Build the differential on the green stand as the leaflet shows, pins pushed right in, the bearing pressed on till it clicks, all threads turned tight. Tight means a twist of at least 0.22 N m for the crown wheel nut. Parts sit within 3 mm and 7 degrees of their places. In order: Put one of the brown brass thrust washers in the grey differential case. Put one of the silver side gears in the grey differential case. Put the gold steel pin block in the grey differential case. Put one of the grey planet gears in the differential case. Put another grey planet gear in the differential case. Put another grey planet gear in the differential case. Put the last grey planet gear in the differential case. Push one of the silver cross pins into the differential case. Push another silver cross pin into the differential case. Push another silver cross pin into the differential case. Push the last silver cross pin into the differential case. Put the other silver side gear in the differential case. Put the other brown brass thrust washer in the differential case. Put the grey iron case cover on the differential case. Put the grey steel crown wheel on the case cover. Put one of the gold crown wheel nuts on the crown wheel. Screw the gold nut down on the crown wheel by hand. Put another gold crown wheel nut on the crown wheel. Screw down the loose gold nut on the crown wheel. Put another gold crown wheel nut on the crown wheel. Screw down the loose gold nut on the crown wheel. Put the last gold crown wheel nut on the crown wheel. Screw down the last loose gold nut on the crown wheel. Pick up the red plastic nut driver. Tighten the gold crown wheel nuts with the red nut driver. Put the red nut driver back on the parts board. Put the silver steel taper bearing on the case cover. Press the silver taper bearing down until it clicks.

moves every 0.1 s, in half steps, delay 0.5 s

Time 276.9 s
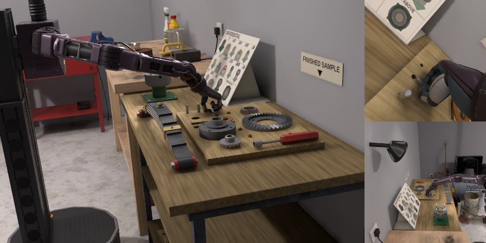C518 R521621652500600500597500523000t515529590i516547591m506537559r492534553l482534548e435558636

R487426524500490500500
R476426547500480500500
R464438573500472500500m500501498r500501499l500501499
R455462591500464500500e495476494
R449484602501460502500
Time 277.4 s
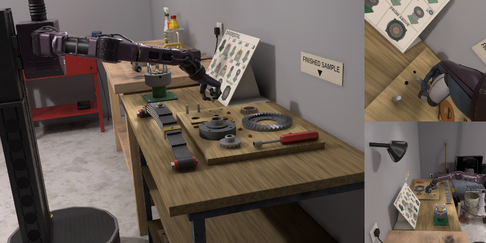C518 R520609653500600500597500525000t515530590i515547591m506537556r492534550l482534545e433551632

R446498608501458502500
R446500608501456502500r500501499
R446500608500456500500
R448498605500458500500
R450498599501460502500e517500532
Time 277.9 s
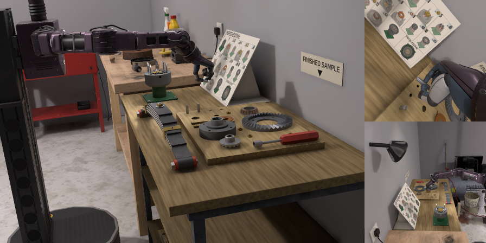C518 R512595669500600500589500546000t515530590i515547591m506538553r492535548l482535543e432545630

R455498586501466502500e517500532
R468500562502474499500e510500522
R478500542502484499500
R488498521500492500500
hold
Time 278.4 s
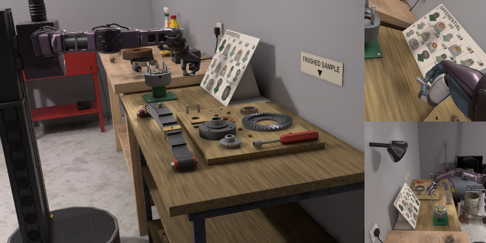C518 R499595696499600500565501576000t515530590i515547591m506538553r492536547l482535543e435545636

hold
R498498501
B501499500
B507494500
B517483499
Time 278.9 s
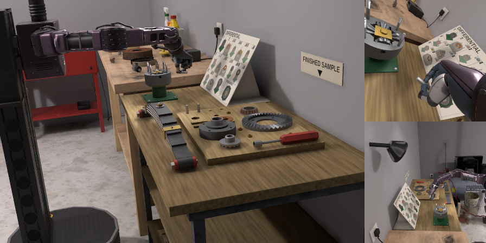C518 R493595708499600500552501586000t515530590i515547591m506538553r492536547l482535543e437545640

B529471498
B536464498
B538463498
B534467499
B525475499
B512487500
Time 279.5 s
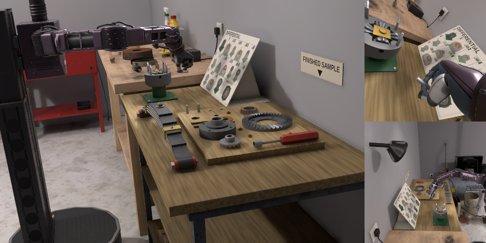C518 R497594706500600499552501585000t515530590i515547591m506538553r492536547l482535543e445545635

hold
hold
hold
hold
hold
